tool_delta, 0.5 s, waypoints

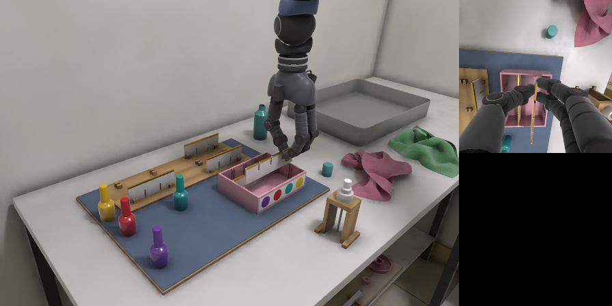R 142 386 739, 5 100 -6, 68 -7 -73, 0, tips 0 -11 176, 15 10 178, -15 10 178. Camera 486, 1 48 88, 100 -3 0

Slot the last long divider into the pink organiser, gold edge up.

R501499509499500498500t500511495i500493497m500492497
